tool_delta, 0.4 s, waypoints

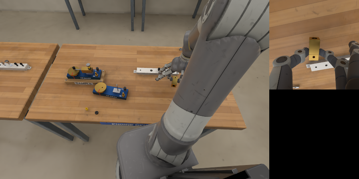R 245 643 481, -4 100 1, -96 -4 28, 21, tips 0 -24 175, 30 103 173, 0 20 177, -30 95 176. Base. Camera 720, 0 85 53, 100 0 0

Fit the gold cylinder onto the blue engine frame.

R518611470501499549485t500521491i500499501m500468484r500500500
